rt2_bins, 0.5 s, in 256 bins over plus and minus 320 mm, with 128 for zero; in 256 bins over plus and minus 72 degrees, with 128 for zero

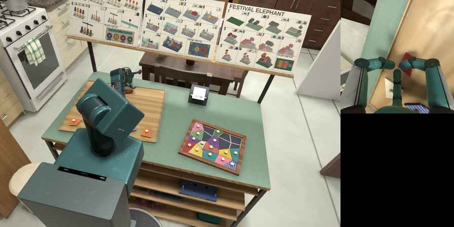R 784 210 49, 38 -1 -92, -92 2 -38, 12, tips 0 -14 136, 12 7 136, -12 7 136. Base. Camera -291 -212 965, 70 9 -71, 20 -98 8

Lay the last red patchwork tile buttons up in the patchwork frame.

0 131 128 118 128 123 129 232 128 128 128 128 128 128 128 128 128 128 128 128
